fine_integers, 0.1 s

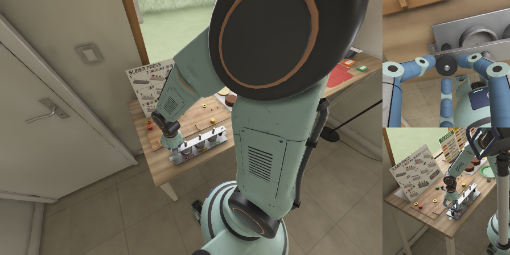R 314 106 97, 0 0 -100, -70 -72 0, 36, tips 0 -26 147, 23 13 147, -22 13 147. Base. Head -30 55. Camera 34 174 670, 50 -29 -82, -50 -87 0
31414,10617,9722,29108,-11776,-52,3576,0,-2584,14665,2257,1306,14676,-2199,1336,14658,0,0,0,-5243,9547

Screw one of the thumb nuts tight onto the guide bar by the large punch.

31416,10618,10134,30476,-7550,-46,3624,0,-2593,14663,2199,1282,14650,-2185,1315,14648,-4,10,-1,-5240,9546
